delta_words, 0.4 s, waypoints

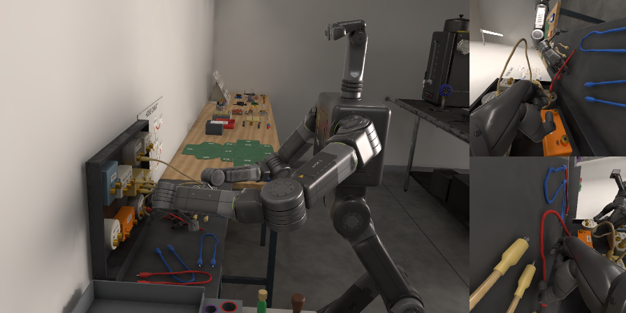R -191 687 1383, -72 69 2, -3 0 -100, 39, tips 15 9 112, 15 82 113, 6 44 74, -10 40 66, -22 39 59. L -223 559 1155, -60 73 33, -31 17 -94, 5, tips 18 -32 106, 18 -62 108, 6 -43 74, -10 -40 66, -21 -39 60. Base. Camera 1513, 1 29 96, 100 -4 0

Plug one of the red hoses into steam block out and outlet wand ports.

R right 7 up 39 near 1 tipaway 0 close 2t501501500i500500500m499500499r500500500l500500500 L right 0 tipaway 0t499501500i500500500m500500500r500500500l500500500 B500500500
